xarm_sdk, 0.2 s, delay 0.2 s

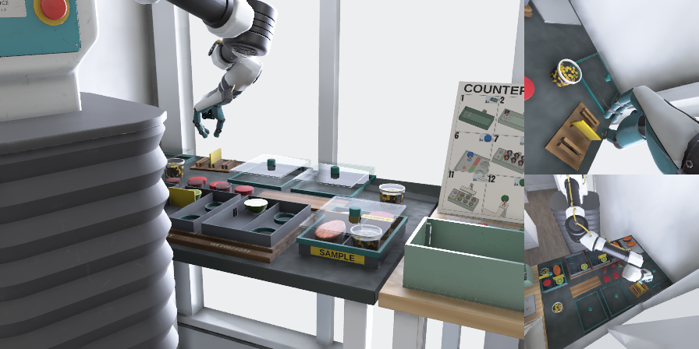R 395 -657 103, 25 -25 -94, 84 54 8, 14, tips 15 32 124, 24 61 126, 7 62 125, -10 40 66, -22 39 60. Base. Camera -847 279 439, 71 -64 -28, -67 -74 -2
arm.set_servo_cartesian([394.7, -657.2, 103.0, 175.4, 20.1, 121.4])
arm.set_gripper_position(126)
arm.move_thumb(15.1, 32.3, 123.9)
arm.move_index(24.1, 61.3, 125.6)
arm.move_middle(6.8, 61.6, 124.9)
arm.move_ring(-10.0, 40.0, 66.0)
arm.move_little(-21.6, 38.9, 59.8)
base.move(0.0, 0.0, 0.0)

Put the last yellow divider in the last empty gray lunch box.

arm.set_servo_cartesian([392.0, -658.7, 81.0, 175.6, 20.0, 117.7])
arm.set_gripper_position(125)
arm.move_thumb(15.1, 32.3, 124.0)
arm.move_ring(-10.0, 40.1, 65.5)
arm.move_little(-21.0, 38.9, 59.2)
base.move(0.0, 0.1, 0.0)
